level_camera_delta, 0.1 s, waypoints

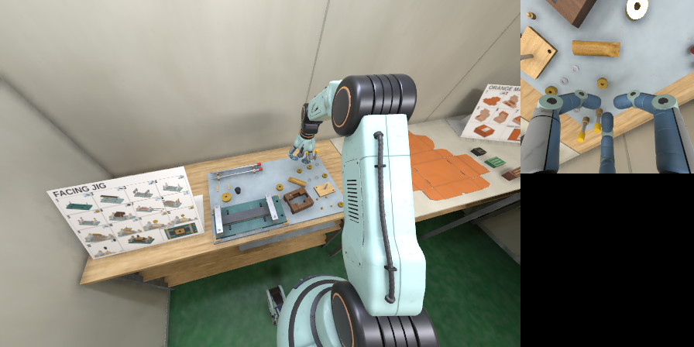R 194 624 570, 0 100 0, -60 0 80, 21, tips 0 -18 133, 16 9 133, -16 9 133. Base. Camera 734, 0 79 61, 100 0 0

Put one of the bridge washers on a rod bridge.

R550497519500510499501t500500500i501500500m500500500 B500500500
